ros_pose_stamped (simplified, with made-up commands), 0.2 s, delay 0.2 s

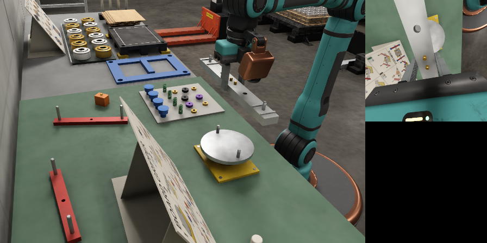R 505 135 258, 0 0 -100, -100 3 0, 40. Base. Camera 941 796 632, -34 -77 -54, -92 38 4
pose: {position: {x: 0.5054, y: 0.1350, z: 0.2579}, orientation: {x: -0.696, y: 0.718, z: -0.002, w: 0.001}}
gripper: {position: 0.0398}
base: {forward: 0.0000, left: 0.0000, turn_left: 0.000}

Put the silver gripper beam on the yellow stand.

pose: {position: {x: 0.4973, y: 0.1411, z: 0.1854}, orientation: {x: -0.705, y: 0.709, z: -0.002, w: 0.001}}
gripper: {position: 0.0297}
base: {forward: -0.0001, left: -0.0001, turn_left: 0.001}
